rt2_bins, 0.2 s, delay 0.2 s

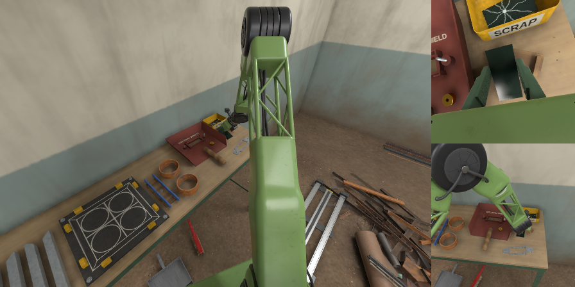R 901 -199 843, 54 20 -81, 38 -92 3, 50. Base. Camera 20 166 1523, 73 -26 -64, -34 -94 0

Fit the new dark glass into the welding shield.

0 128 128 139 128 128 128 146 128 128 128
